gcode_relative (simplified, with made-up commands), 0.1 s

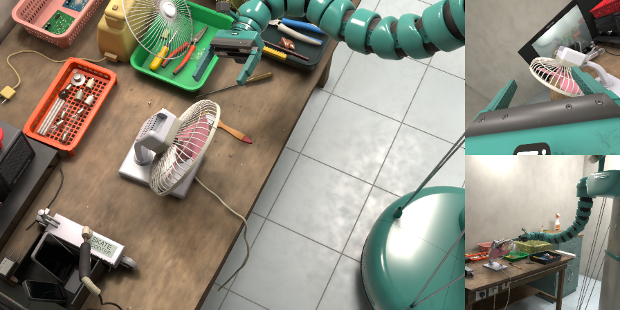R 639 -364 268, 68 73 1, 66 -62 -42, 110. Camera 850 459 1567, -12 -43 -89, -95 31 -2

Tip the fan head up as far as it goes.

G91 G1 X-2.6 Y-6.0 Z-5.8 A0.1 B-1.4 C-1.1 S110.0
